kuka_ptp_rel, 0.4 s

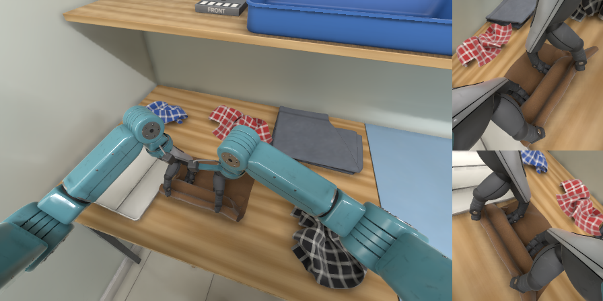R joints 57 1 -65 87 40 -93 62, 423 75 813, -47 8 -88, 87 17 -46, 60, tips 16 8 125, 21 85 125, 4 83 125. L joints 39 29 -30 102 49 -101 12, 444 193 813, -47 8 -88, -77 45 45, 61, tips 16 -8 124, 21 -84 125, 4 -83 124. Torso joints 271. Base. Head 9 49. Camera 159 12 1323, 65 10 -75, 15 -99 0

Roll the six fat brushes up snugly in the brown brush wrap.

R: PTP_REL {A1 1.52, A2 -0.68, A3 1.20, A4 -4.56, A5 5.36, A6 0.23, A7 -2.52}
R: GRIP(46.0)
R: SET_thumb({thumb_x 0.3, thumb_y 2.8, thumb_z -0.9})
R: SET_index({index_x 0.1, index_y -2.7, index_z 0.0})
R: SET_middle({middle_x 0.0, middle_y -1.7, middle_z 0.0})
L: PTP_REL {A1 3.35, A2 -1.87, A3 -1.14, A4 -5.42, A5 1.73, A6 -3.28, A7 -0.84}
L: GRIP(44.5)
L: SET_thumb({thumb_x -0.3, thumb_y -5.6, thumb_z -1.0})
L: SET_index({index_x 0.1, index_y 4.0, index_z 0.1})
L: SET_middle({middle_x 0.1, middle_y 4.4, middle_z 0.0})
